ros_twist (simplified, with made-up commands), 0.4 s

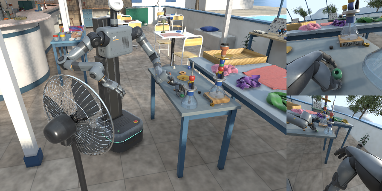R 406 -290 832, -15 32 -94, 91 42 0, 96, tips 17 -17 120, 30 110 121, 6 111 122, -18 111 119. L 640 218 716, 48 -13 -87, -26 -97 0, 25, tips 17 -17 123, 26 -74 125, 6 -44 74, -13 -40 67. Base. Camera 1524 -1078 1492, -65 62 -45, 70 72 -1

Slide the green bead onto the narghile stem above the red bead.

right_twist: {linear: {x: 0.000, y: 0.000, z: 0.000}, angular: {x: 0.00, y: 0.00, z: 0.00}}
right_gripper: {position: 0.096}
right_thumb: {thumb_x: 0.000, thumb_y: 0.000, thumb_z: 0.000}
right_index: {index_x: 0.000, index_y: 0.000, index_z: 0.000}
right_middle: {middle_x: 0.000, middle_y: 0.000, middle_z: 0.000}
right_ring: {ring_x: 0.000, ring_y: 0.000, ring_z: 0.000}
left_twist: {linear: {x: 0.000, y: -0.001, z: -0.001}, angular: {x: 0.00, y: 0.00, z: 0.02}}
left_gripper: {position: 0.017}
left_thumb: {thumb_x: 0.000, thumb_y: -0.011, thumb_z: 0.000}
left_index: {index_x: -0.001, index_y: 0.014, index_z: 0.000}
left_middle: {middle_x: 0.000, middle_y: 0.000, middle_z: 0.000}
left_ring: {ring_x: 0.000, ring_y: 0.000, ring_z: 0.000}
cmd_vel: {linear: {x: 0.000, y: 0.000}, angular: {z: 0.000}}
